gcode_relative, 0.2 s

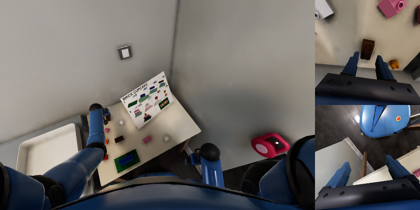R 215 -224 169, 0 0 -100, 0 100 0, 94. L 623 389 51, 33 10 -94, -29 96 0, 46. Base. Camera 102 -4 904, 58 -3 -82, -6 -100 0

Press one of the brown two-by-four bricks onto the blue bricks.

T2 G91 G1 X0.6 Y-0.2 Z-2.6
